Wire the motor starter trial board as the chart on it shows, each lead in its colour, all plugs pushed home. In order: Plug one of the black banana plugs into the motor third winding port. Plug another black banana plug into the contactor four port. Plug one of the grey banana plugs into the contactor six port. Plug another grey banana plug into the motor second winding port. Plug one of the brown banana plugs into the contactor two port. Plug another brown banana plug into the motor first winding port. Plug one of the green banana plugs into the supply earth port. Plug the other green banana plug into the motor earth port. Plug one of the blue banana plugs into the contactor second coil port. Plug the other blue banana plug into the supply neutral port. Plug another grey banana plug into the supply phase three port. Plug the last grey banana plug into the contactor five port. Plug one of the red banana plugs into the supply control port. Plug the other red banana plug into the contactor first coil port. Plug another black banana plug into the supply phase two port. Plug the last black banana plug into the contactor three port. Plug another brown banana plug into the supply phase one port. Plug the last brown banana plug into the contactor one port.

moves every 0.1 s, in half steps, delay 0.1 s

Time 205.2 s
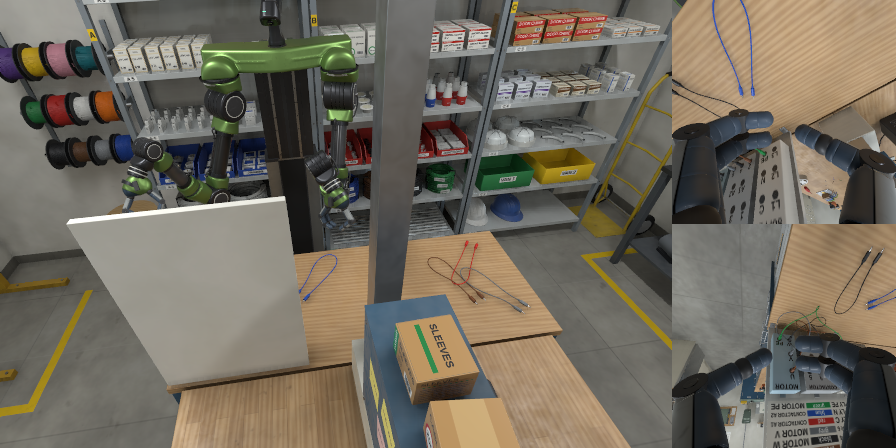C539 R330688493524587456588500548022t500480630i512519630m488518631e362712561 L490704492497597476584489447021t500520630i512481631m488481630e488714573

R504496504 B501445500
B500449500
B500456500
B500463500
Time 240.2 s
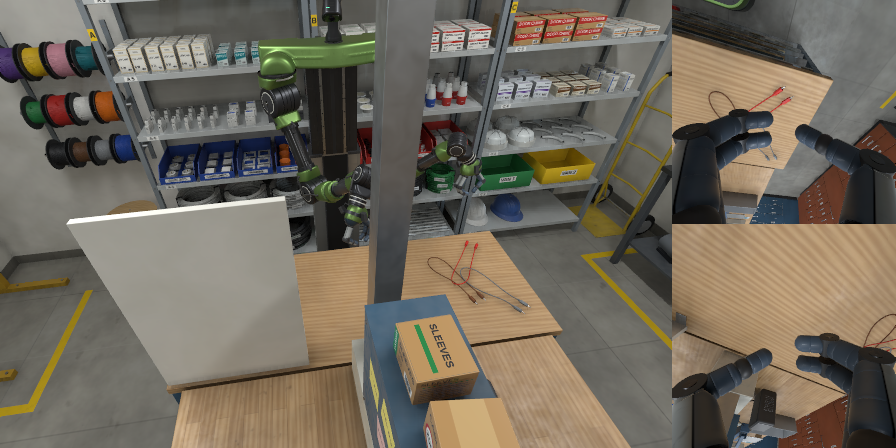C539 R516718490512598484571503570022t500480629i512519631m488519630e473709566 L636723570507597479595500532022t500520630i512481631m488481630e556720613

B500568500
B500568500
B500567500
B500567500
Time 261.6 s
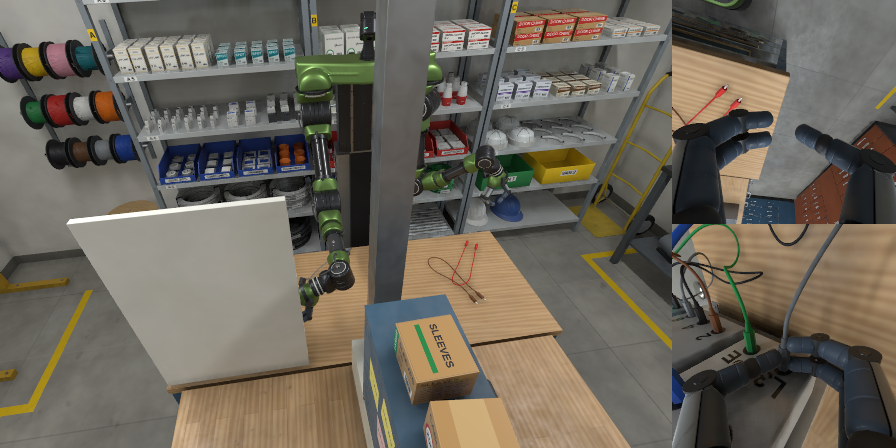C539 R452750432446581478578558523004t500490626i512511630m488510631e483705533 L664740574507597479595500531022t500520630i512481631m488481630e585737617

hold
hold
hold
hold
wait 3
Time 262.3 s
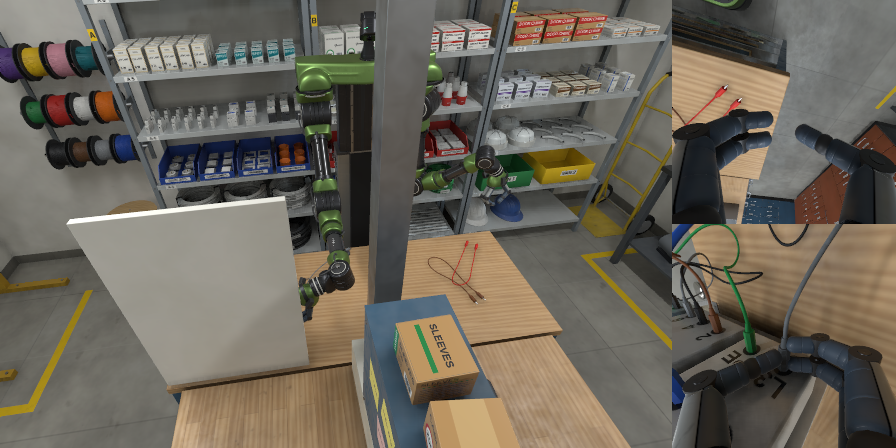C539 R452750432446581478578558523004t500490626i512511630m488510631e483705533 L664740574507597479595500531022t500520630i512481631m488481630e585737617

hold
hold
hold
hold
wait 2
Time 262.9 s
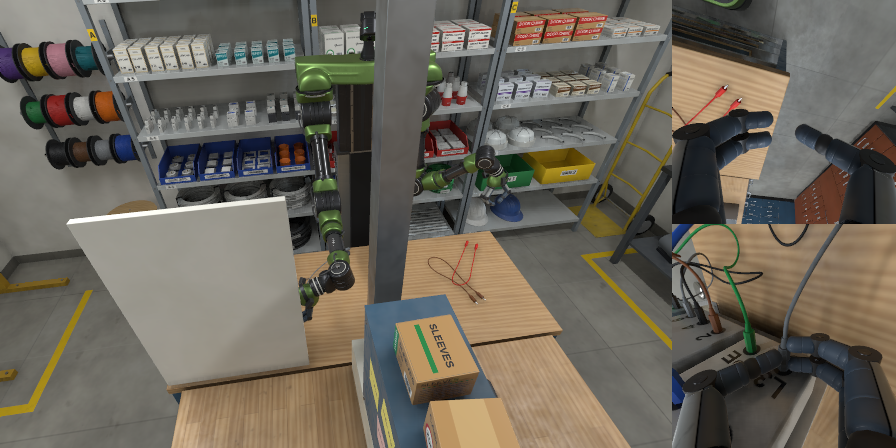C539 R452750432446581478578558523004t500490626i512511630m488510631e483705533 L664740574507597479595500531022t500520630i512481631m488481630e585737617

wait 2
Rt500510494i500490495m500490494
R500500500t500503498i500496498m500496498
Rt500499500i500501500m500501500
R498500502t500498500i500502500m500502500
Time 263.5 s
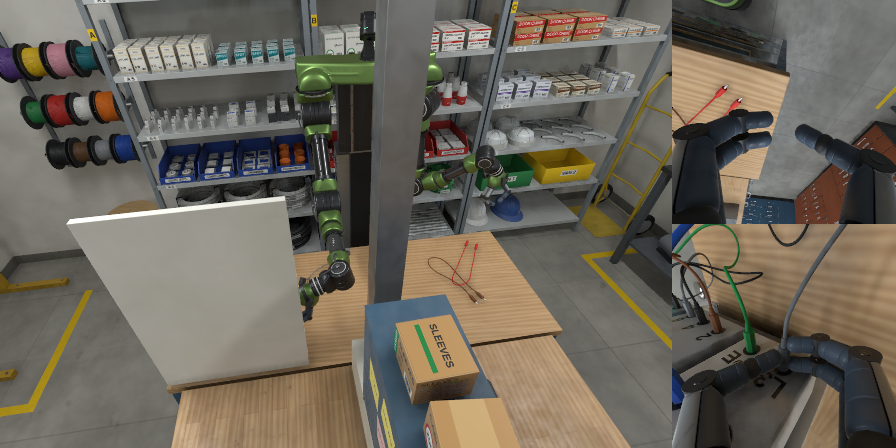C539 R452750432446581478578558523005t500489627i512511630m488511631e483705533 L664740574507597479595500531022t500520630i512481631m488481630e585737617

Rt500497500i500503500m500503500
R498498506t500496500i500504500m500504500
R498496514t500493501i500506500m500507499
R499494528t500493502m500505499
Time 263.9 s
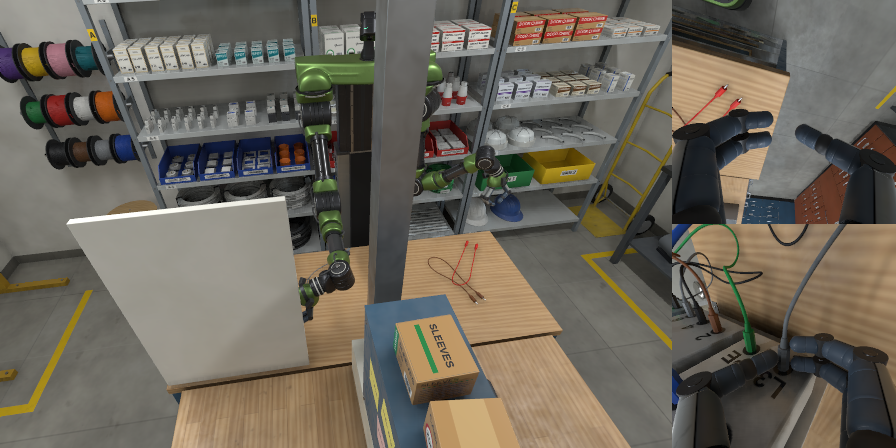C539 R452750432446581478578558523011t500486627i512514630m488514631e483706534 L664740574507597479595500531022t500520630i512481631m488481630e585737617

R497492544t500497502
R496492560i500501501
R496488574
R496484584t500500501
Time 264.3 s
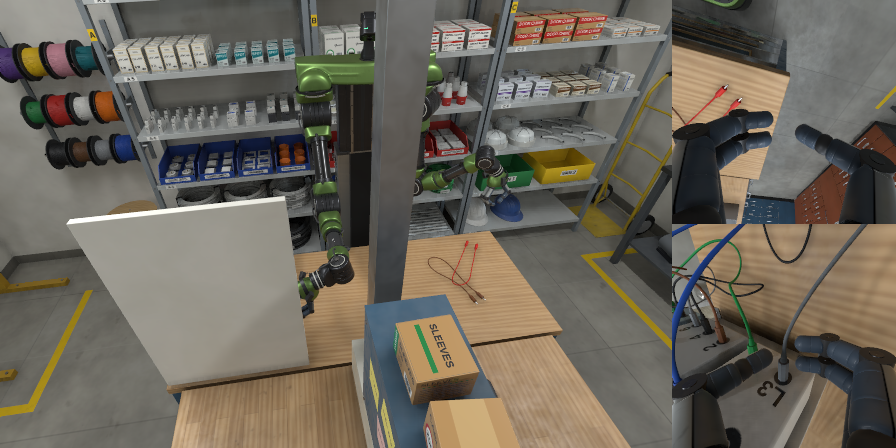C539 R452749440446581478578558523021t500480629i512519630m488518630e483712540 L664740574507597479595500531022t500520630i512481631m488481630e585737617

R500482592492504494500
R505484596484508486500
R512490592467514471500
R518496582453518457500
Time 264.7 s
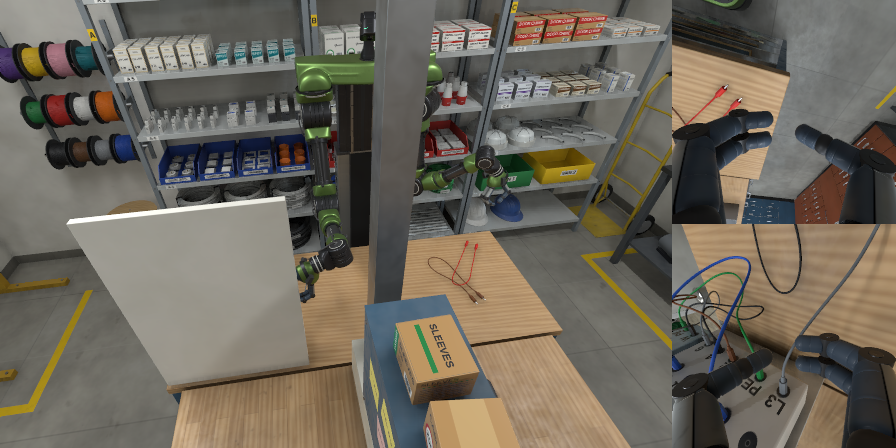C539 R452746452448582475580556519021t500480629i512519631m488518630e481723554 L664740574507597479595500531022t500520630i512481631m488481630e585737617

R524502573441526448500
R526504569434532442500
R528506567434536438500
R530508567436540436500
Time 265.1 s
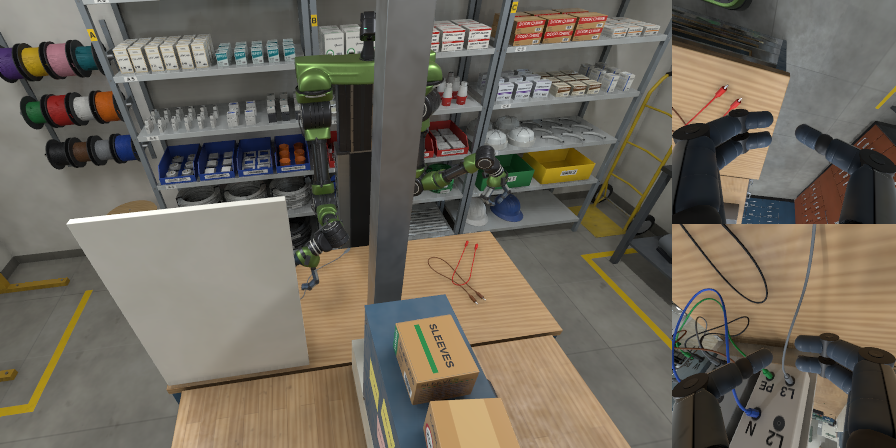C539 R457746466469582451595529489021t500480630i512519631m488518630e478731571 L664740574507597479595500531022t500520630i512481631m488481630e585737617

R532508567438544436500
R532508567440548438500
R532508567444554437500
R534508567446556437500
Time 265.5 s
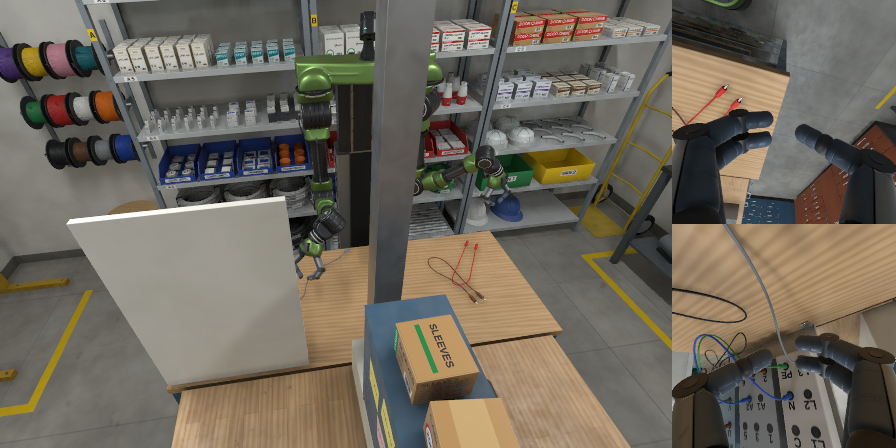C539 R463748475481570431593491465021t500480630i512519631m488518630e476736588 L664740574507597479595500531022t500520630i512481631m488481630e585737617

R534508565450560437500
R534508565454562437500
R534508565460564439500
R536508565464566441500
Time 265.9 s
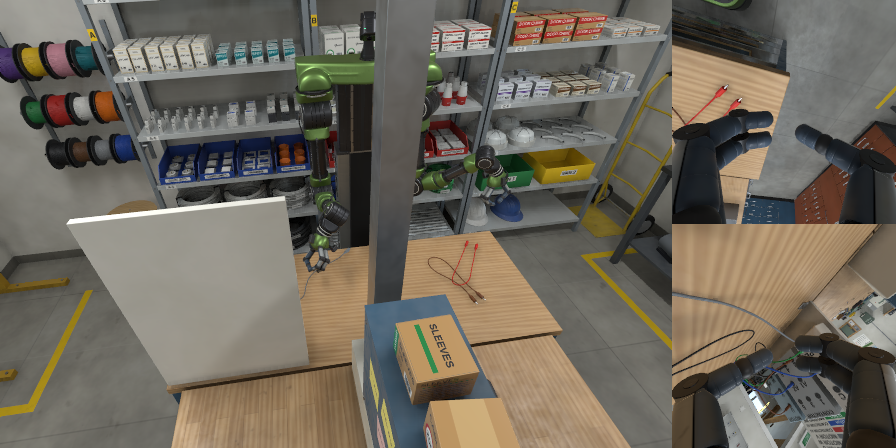C539 R469749487477553418561443445021t500480630i512519631m488518630e473737601 L664740574507597479595500531022t500520630i512481631m488481630e585737617

R536508563466568441500
R536508563470570443500
R534510561472570443500
R534510561472568443500
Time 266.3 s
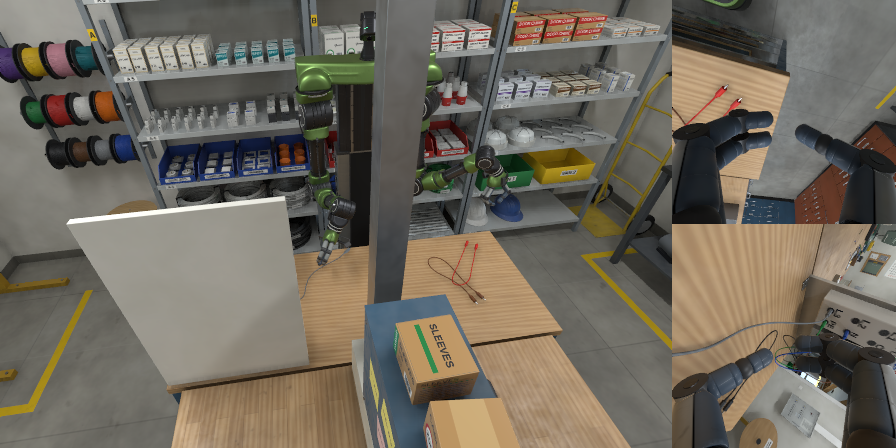C539 R476750498461547421515418444021t500480630i512519631m488518630e471737608 L664740574507597479595500531022t500520630i512481631m488481630e585737617

R534512563472570441500
R536512563474570441500
R536514563478572439500
R536514563482574436500
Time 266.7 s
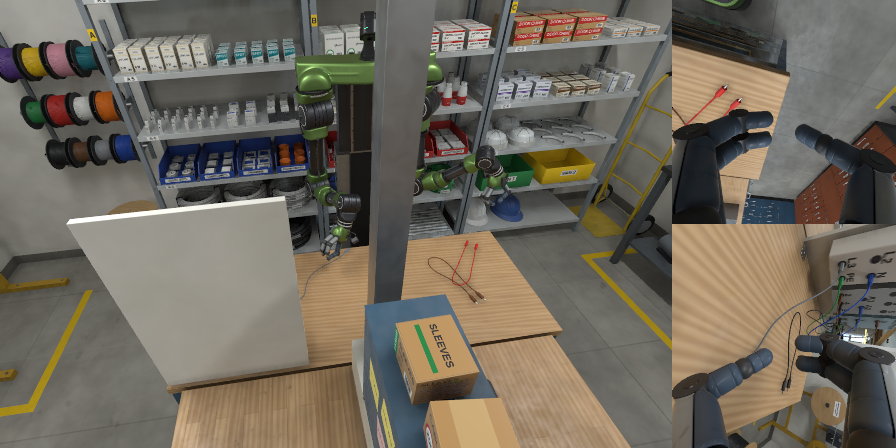C539 R481752508447551432466414462021t500480630i512519631m488518630e469737612 L664740574507597479595500531022t500520630i512481631m488481630e585737617

R534514563488576434500
R534512563494576434500
R532512563500574432500
R534512561504574432500
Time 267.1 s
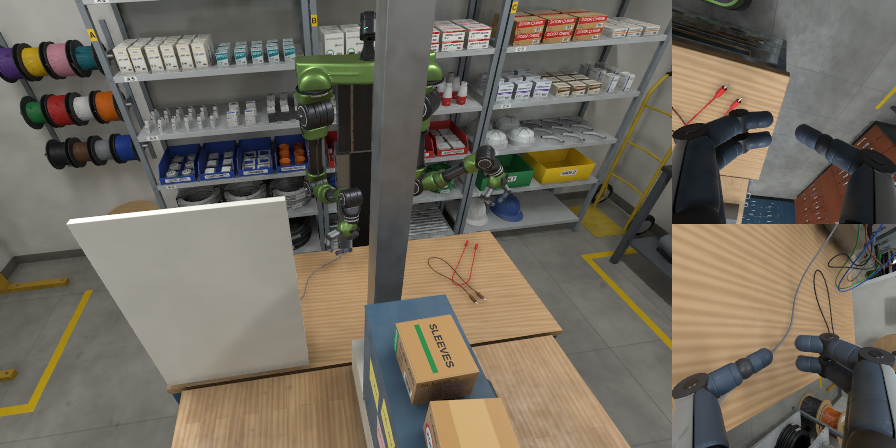C539 R487755519444568452426433492021t500480630i512519631m488518630e467736614 L664740574507597479595500531022t500520630i512481631m488481630e585737617

R532512561510574432500
R532512561516572434500
R530510561520570433500
R530512561526568433500
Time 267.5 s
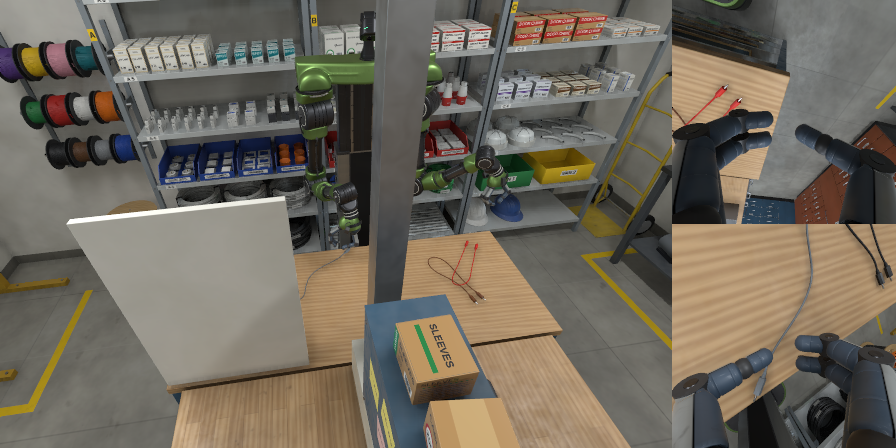C539 R493758529460589478410466525021t500480630i512519631m488518630e466736617 L664740574507597479595500531022t500520630i512481631m488481630e585737617

R528512559530566435500
R525512555532560439500
R519508544527548449500
R513506532519534463500
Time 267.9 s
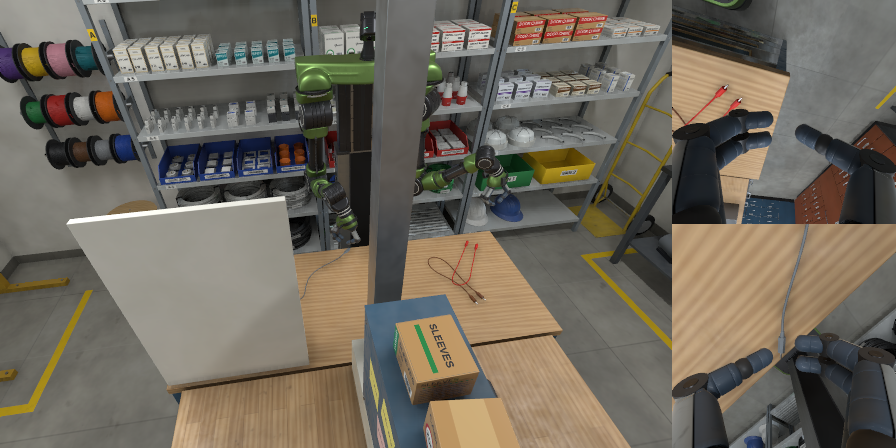C539 R499760540492600504417492555021t500480630i512519631m488518630e467735624 L664740574507597479595500531022t500520630i512481631m488481630e585737617

R509504520511520478500
hold
hold
hold
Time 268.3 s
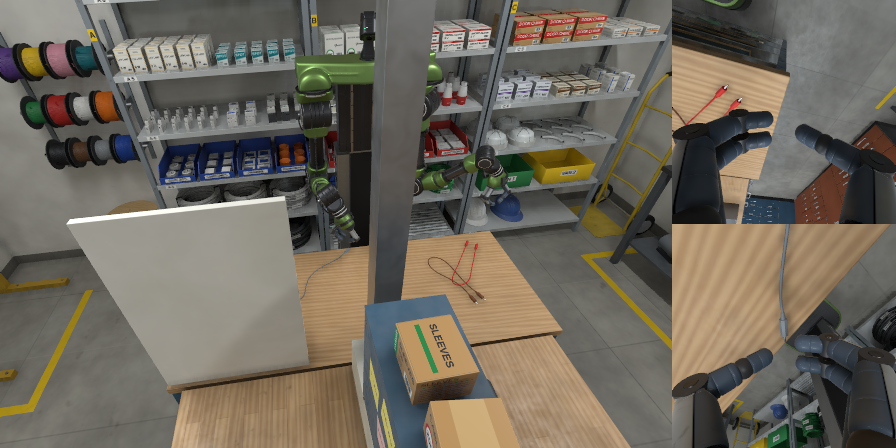C539 R501761543507599511423498564021t500480630i512519631m488518630e468734628 L664740574507597479595500531022t500520630i512481631m488481630e585737617

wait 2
R496514500
R496532500
R496554500
R496568500
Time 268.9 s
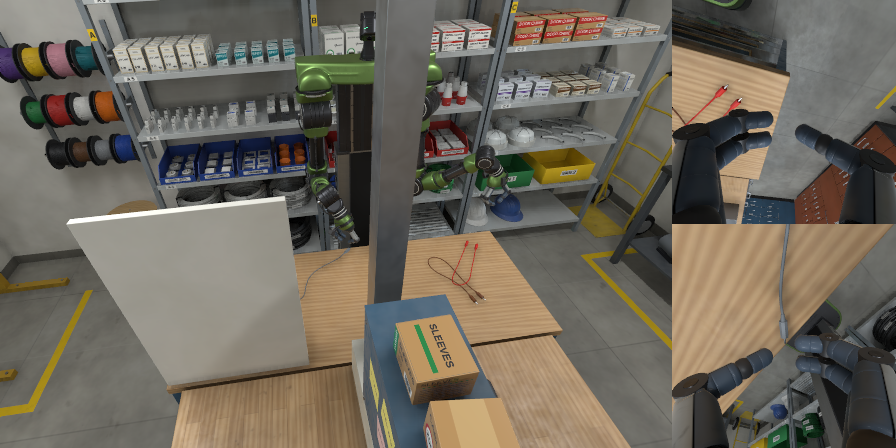C539 R501762543507599511423498564021t500480630i512519631m488518630e468734629 L664740574507597479595500531022t500520630i512481631m488481630e585737617

R496568498
R498558500
R498546500
R500534502
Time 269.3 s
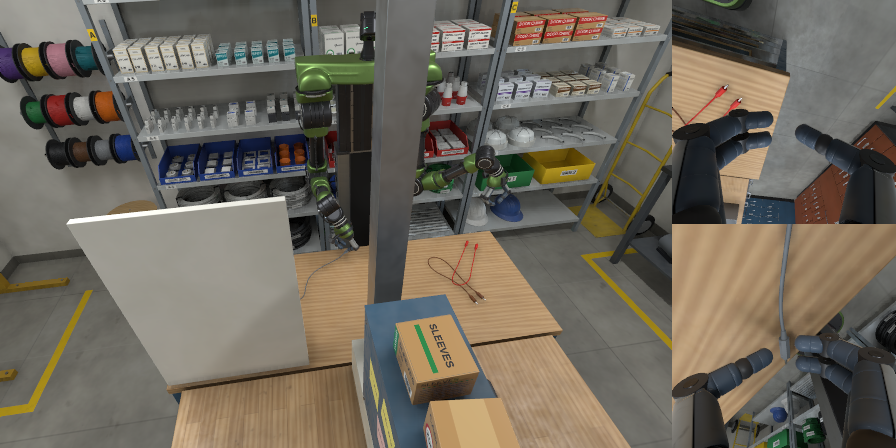C539 R500774542506599511423498564021t500480630i512519631m488518630e468733631 L664740574507597479595500531022t500520630i512481631m488481630e585737617

R498524502
R500516502
R498510502
hold
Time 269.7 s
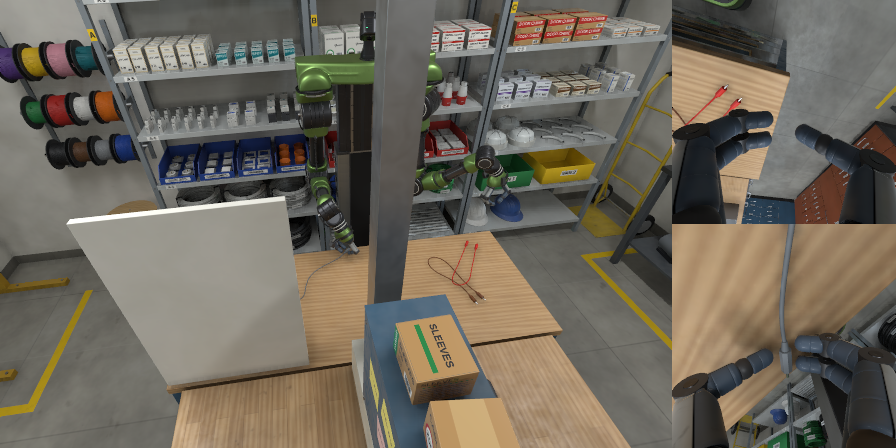C539 R501778542507599510423498564021t500481629i512519631m488518630e468733632 L664740574507597479595500531022t500520630i512481631m488481630e585737617

hold
R498510502t500503501i500496500m500496500
R498512502t500504501i500495500
Rm500496500
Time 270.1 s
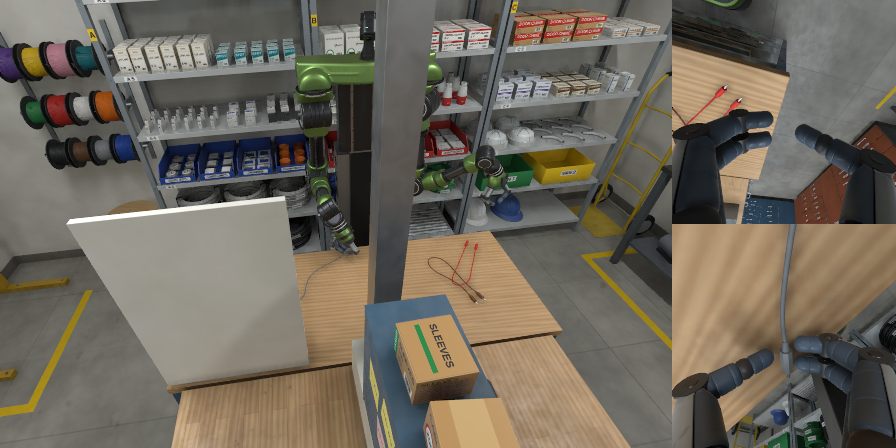C539 R501778542507599510423499564019t500481628i512518630m488518630e468733632 L665740574507597479595500531022t500520630i512481631m488481630e585737617

R496512504502498502500t500503501i500496500m500495500
Rt500503502i500496501
Rt500503502i500496501m500495500
Rt500498502i500496501m500501500
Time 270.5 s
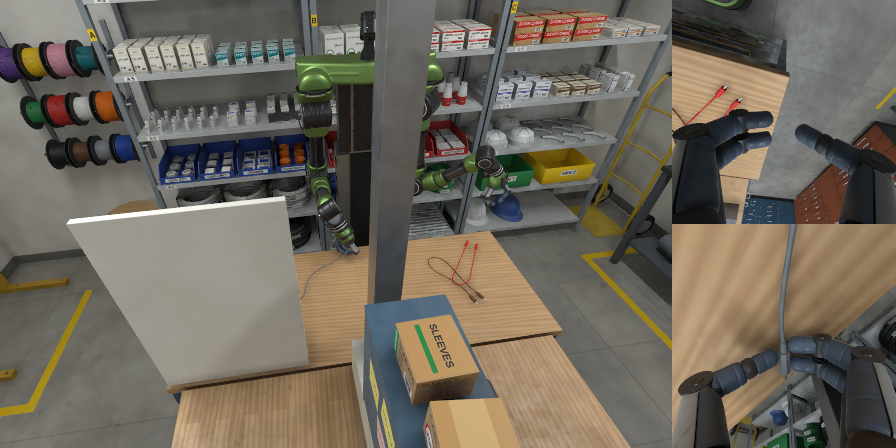C539 R501778542506599510423499564008t500487628i512512630m488512630e467733632 L665740574507597479595500531022t500520630i512481631m488481630e585737617

Ri500499501m500501500
Rt500503499i500499499m500497498
R496510504t500508497i500496498m500492497
Rt500511494i500494496m500490495
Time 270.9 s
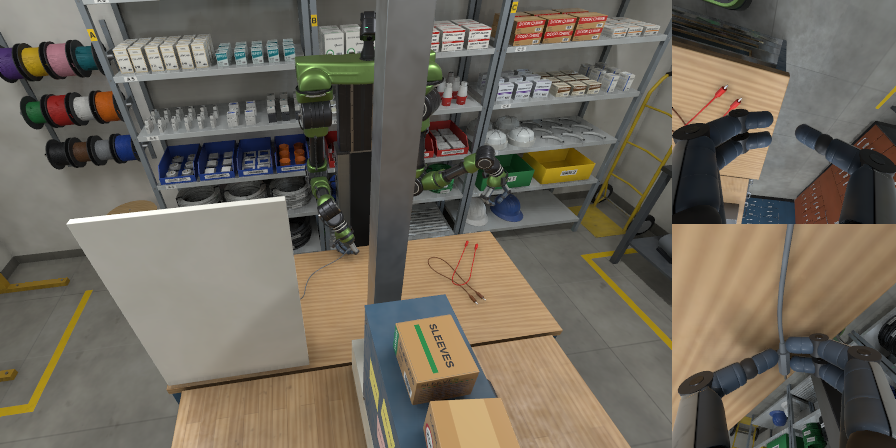C539 R501778542506599510423499564007t500487627i512510629m488512630e467733632 L665740574507597479595500531022t500520630i512481631m488481630e585737617

Ri500493497
hold
hold
R496502502t500508496
R498490502
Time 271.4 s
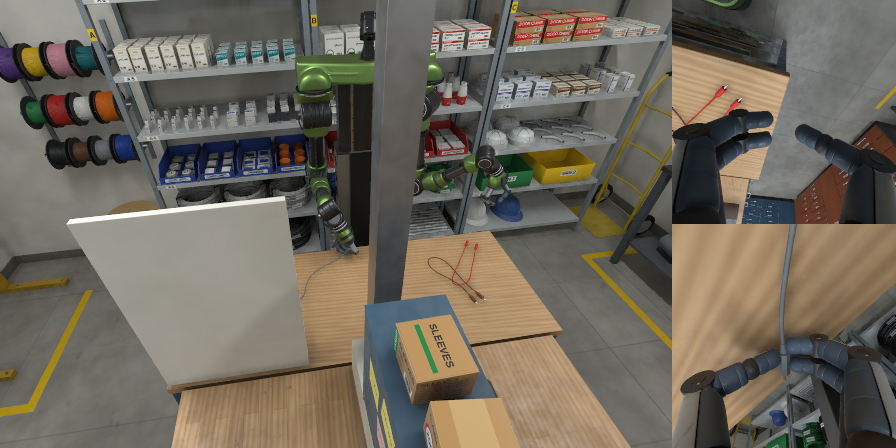C539 R501779542506599510423498564004t500489626i512510628m488511630e467733632 L665740574507597479595500531022t500520630i512481631m488481630e585737617

R498476502
R496454500498498502500
R490436496494492506500
R480424485486482516500
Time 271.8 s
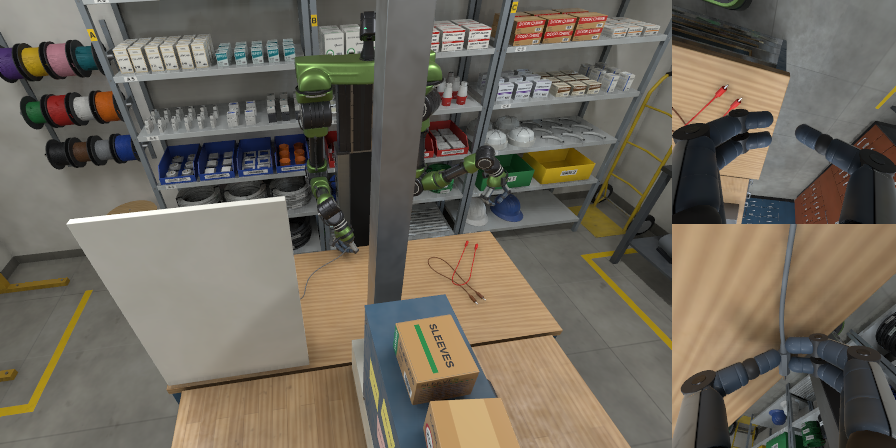C539 R500776542506599511423498563005t500488627i512510629m488511630e467733631 L664740574507597479595500531022t500520630i512481631m488481630e585737617

R465420471477466529500
R453422457469452543500
R441426450465442551500
R432430444466434557500
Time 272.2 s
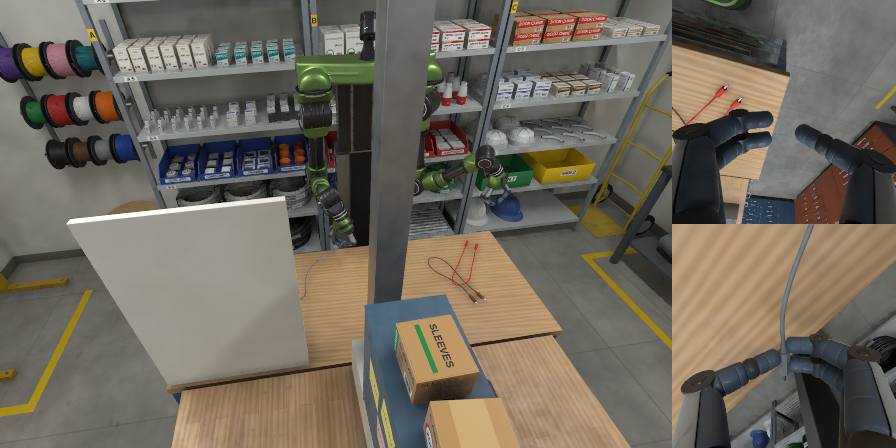C539 R495763538491600499414493550005t500488627i512510629m488511630e468734627 L664740574507597479595500531022t500520630i512481631m488481630e585737617

R428434442468430559500
R426436438472428561500
R424440438476428561500
R424442438480428559500
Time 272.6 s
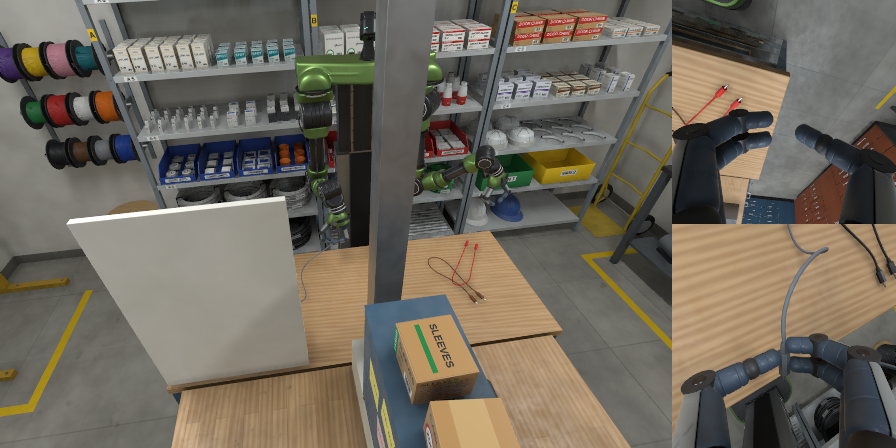C539 R485753528467591474406473522005t500489627i512510629m488511630e469735621 L664740574507597479595500531022t500520630i512481631m488481630e585737617

R424444440481428557500
R426448440481430555500
R426450442479434555500
R426454444475436555500
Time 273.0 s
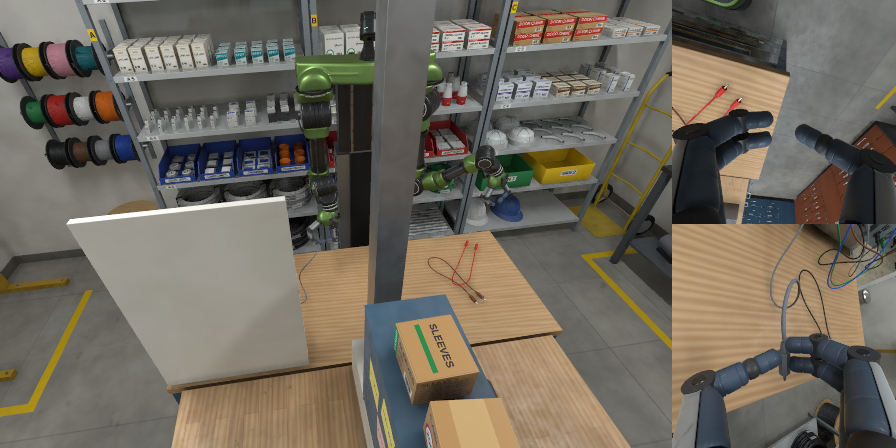C539 R470741516456570444421440486005t500489627i512510629m488511630e471736618 L664740574507597479595500531022t500520630i512481631m488481630e585737617

R426458444474438557500
R426460444474440561500
R426460444476442567500
R426460444482442571500
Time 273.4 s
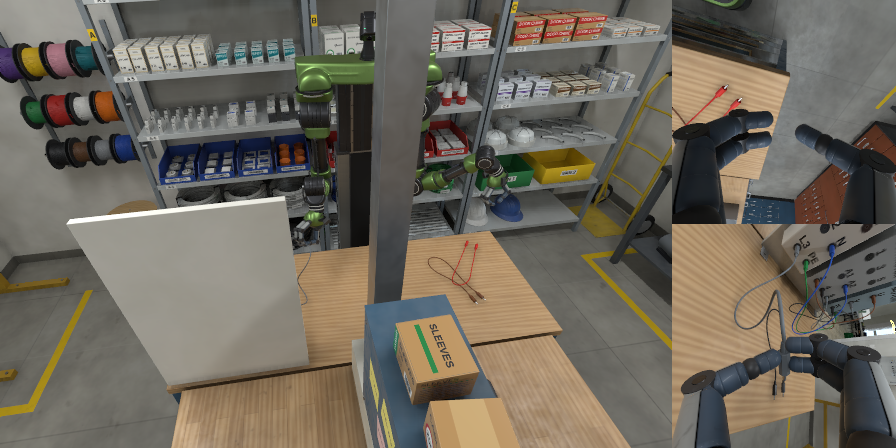C539 R459735506461551423448419473005t500489627i512510629m488511630e474736619 L664740574507597479595500531022t500520630i512481631m488481630e585737617

R426462442492444574500
R426462440504444576500
R426464440516444574500
R424464440530444569500
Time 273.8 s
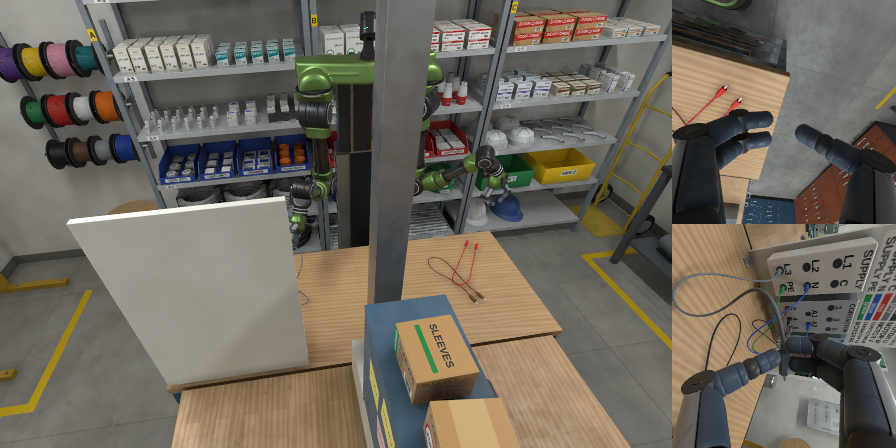C539 R446727495476529407501405470005t500489626i512510629m488511630e475737614 L664740574507597479595500531022t500520630i512481631m488481630e585737617

R424464440540446563500
R424462438546444559500
R424462436549444555500
R422462436551442553500
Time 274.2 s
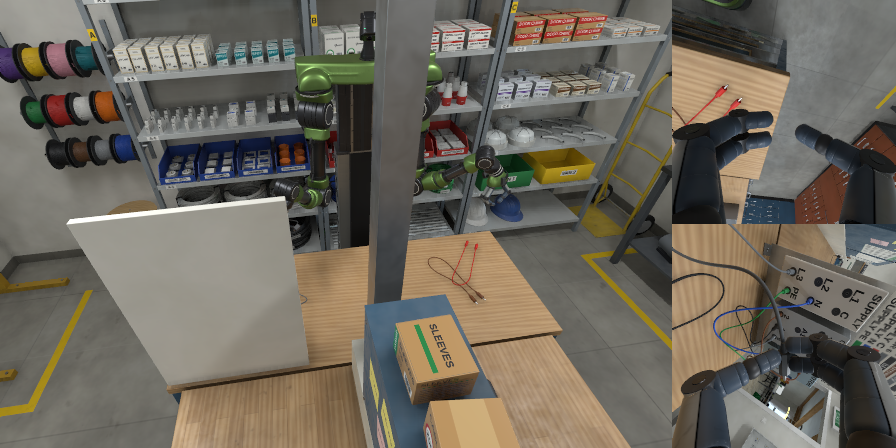C539 R434721484494542409547421461004t500489626i512510629m488511630e469736592 L664740574507597479595500531022t500520630i512481631m488481630e585737617

R420464434553440553500
R420466432551438555500
R420468430550438557500
R420470430550440559500
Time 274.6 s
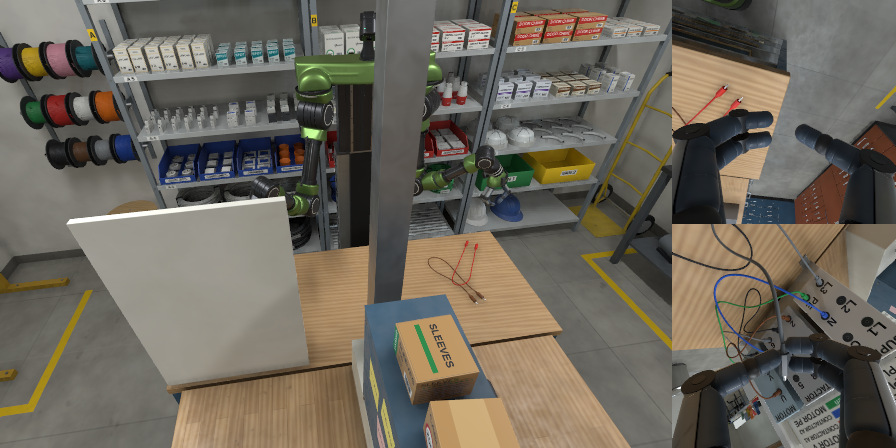C539 R422717474506564423577448462004t500489626i512510629m488511630e457728566 L664740574507597479595500531022t500520630i512481631m488481630e585737617

R422470430550440561500
R424474430554444563500
R426478430556446561500
R432484430556452559500
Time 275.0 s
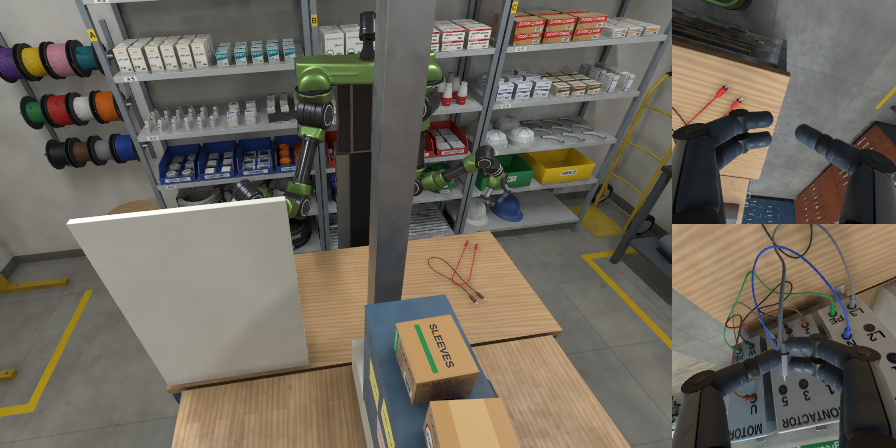C539 R407712461502587452599491488004t500489626i512510629m488511630e449716548 L664740574507597479595500531022t500520630i512481631m488481630e585737617

R440488432553458553500
R454494431545468543500
R472500433533478531500
R488506432519486520500
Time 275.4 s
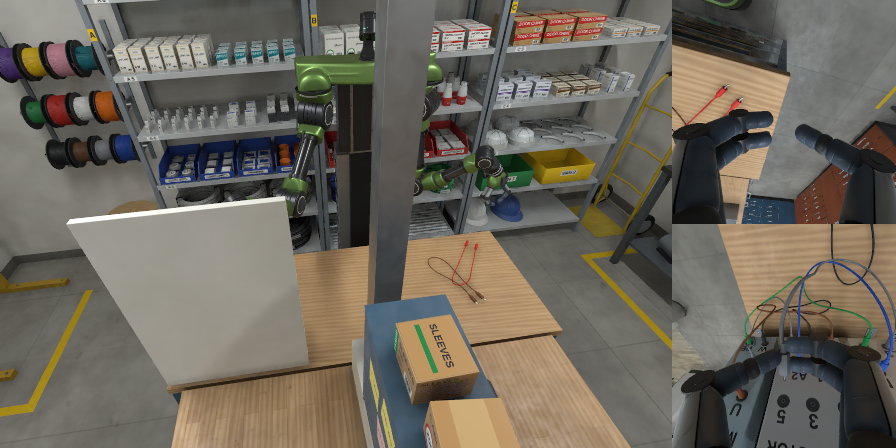C539 R395710450483597480597520515004t500489626i512510629m488511630e448702535 L664740574507597479595500531022t500520630i512481631m488481630e585737617

R502510434
R508510442502496504500
R511508456
R507504472
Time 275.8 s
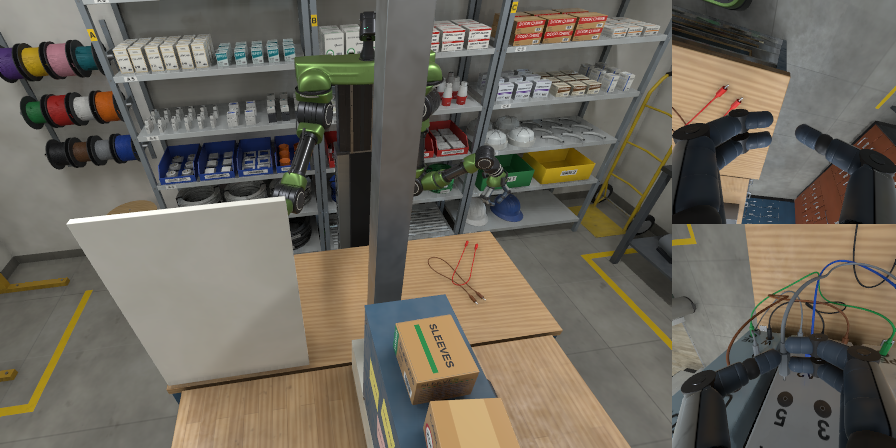C539 R393711440476596488594526523004t500489626i512510629m488511630e448692527 L664740574507597479595500531022t500520630i512481631m488481630e585737617

hold
hold
hold
R502498502
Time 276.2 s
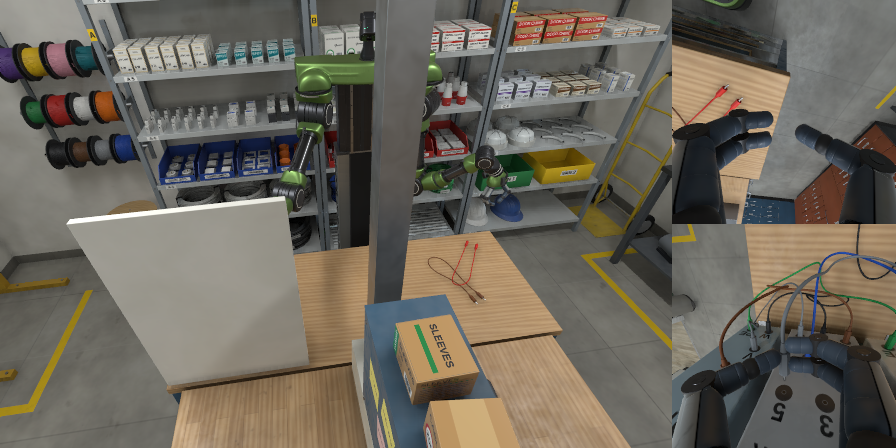C539 R394712435476596488594526524004t500489626i512510629m488511630e449689525 L664740574507597479595500531022t500520630i512481631m488481630e585737617

hold
R502498500
R502498494508506502500
R504498484516510504500
R503498478
